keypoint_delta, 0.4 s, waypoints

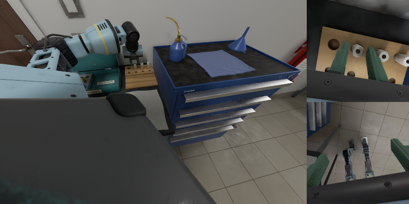R 368 49 40, 1 100 1, 58 0 -81, 110. L -125 342 648, -7 92 38, 98 0 19, 31. Base. Head 54 49. Camera 395, 0 75 66, 100 0 0

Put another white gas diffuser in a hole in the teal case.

R501501501499500497499499497 L500508500500500501500500499 B500500500 E500498
